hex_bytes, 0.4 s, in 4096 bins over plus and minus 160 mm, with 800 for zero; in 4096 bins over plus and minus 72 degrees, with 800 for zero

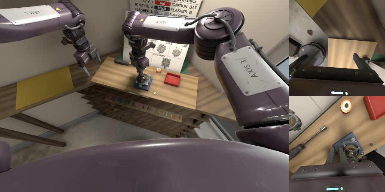R -27 512 466, 0 100 0, 66 0 -75, 15. L -296 478 476, 0 100 0, 31 0 95, 110. Base. Camera 591, 0 86 50, 100 0 0

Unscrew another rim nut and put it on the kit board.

8018078028047F9D13DD0800800800800800800000800800800
